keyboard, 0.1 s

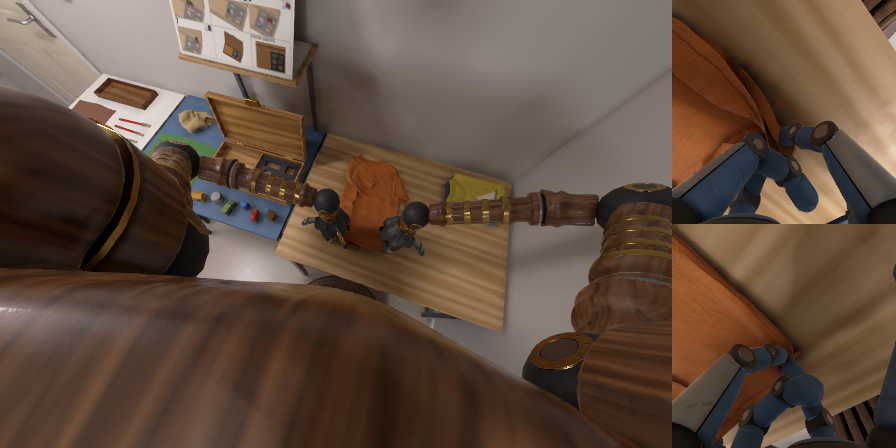R 215 895 263, -8 100 -1, -32 -3 -95, 1, tips 0 -8 178, 140 0 161, -2 12 179, 26 0 113. L -4 891 302, 9 100 -2, -32 1 -95, 0, tips 0 3 174, -26 0 114, 0 -16 181, -141 0 161. Base. Head 18 69. Camera 934, 0 93 36, 100 0 0

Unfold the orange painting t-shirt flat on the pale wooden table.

R> a1 f1 s3 x1 L> a1 s3 i1
